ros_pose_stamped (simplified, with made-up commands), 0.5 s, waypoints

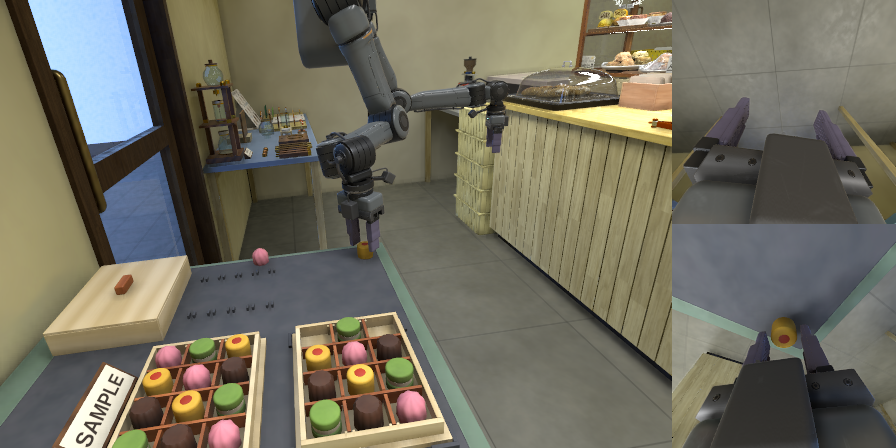R 96 -497 966, 4 6 -100, -82 58 0, 46. L 542 286 990, 0 0 -100, 0 -100 0, 94. Base. Camera 179 -1330 1369, -16 91 -39, 99 14 -8
right_pose: {position: {x: 0.0964, y: -0.4967, z: 0.9657}, orientation: {x: -0.459, y: 0.888, z: 0.017, w: 0.029}}
right_gripper: {position: 0.0456}
left_pose: {position: {x: 0.5415, y: 0.2856, z: 0.9902}, orientation: {x: 1.000, y: 0.000, z: 0.000, w: 0.000}}
left_gripper: {position: 0.0940}
base: {forward: 0.0000, left: 0.0000, turn_left: 0.000}

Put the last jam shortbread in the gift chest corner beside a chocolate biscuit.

right_pose: {position: {x: 0.0966, y: -0.4970, z: 0.9623}, orientation: {x: -0.459, y: 0.888, z: 0.015, w: 0.030}}
right_gripper: {position: 0.0366}
left_pose: {position: {x: 0.5416, y: 0.2856, z: 0.9901}, orientation: {x: 1.000, y: 0.000, z: 0.000, w: 0.000}}
base: {forward: 0.0000, left: -0.0002, turn_left: 0.000}
